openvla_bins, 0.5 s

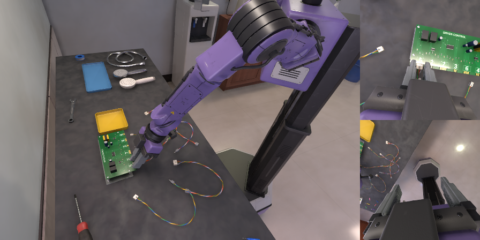R 83 -441 745, -8 73 68, 36 -61 70, 94. L -152 143 681, -54 74 41, -41 -65 64, 20. Camera 1421, 8 -73 -68

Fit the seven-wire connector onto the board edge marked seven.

128 128 128 128 128 128 255 168 103 118 126 137 135 84
